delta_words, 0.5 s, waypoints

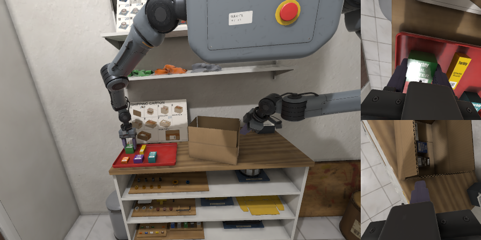R 281 353 756, -27 78 56, 26 -50 82, 0. L -354 506 965, -1 100 0, 100 1 -3, 51. Base. Camera 545, -2 34 94, 100 7 0

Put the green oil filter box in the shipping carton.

R right 0 open 1 L right 1 up 48 close 10
